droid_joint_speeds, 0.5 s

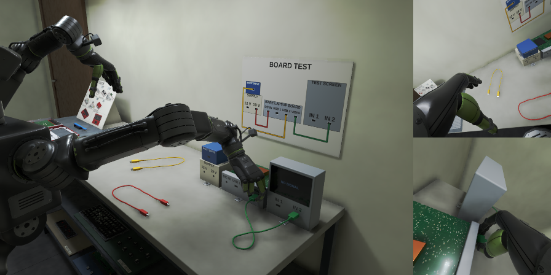R joints -54 126 31 76 82 -86 132, 480 -575 51, 12 -7 -99, -42 -91 2, 17, tips 11 30 125, 23 61 126, 11 64 126, -10 41 59, -21 38 54. L joints 137 6 -78 88 100 -103 85, 355 -68 358, 0 0 -100, -100 0 0, 96, tips 15 12 123, 21 -106 124, 4 -106 125, -13 -107 122, -28 -104 102. Torso joints 327. Base. Camera -315 -890 521, 81 50 -31, 53 -85 0

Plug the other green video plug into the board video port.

[-0.01, 0.01, 0.00, -0.01, 0.00, 0.00, -0.01, 0.71, 0.009, -0.010, 0.000, 0.002, 0.010, -0.001, -0.006, 0.006, 0.000, 0.000, -0.001, 0.011, -0.001, 0.000, 0.006, 0.00, 0.00, 0.00, -0.01, 0.00, 0.00, -0.01, 0.00, 0.000, 0.000, 0.000, 0.000, 0.000, 0.000, 0.000, 0.000, 0.000, 0.000, 0.000, 0.000, 0.000, 0.000, 0.000, 0.000, 0.000, 0.000, -0.002]
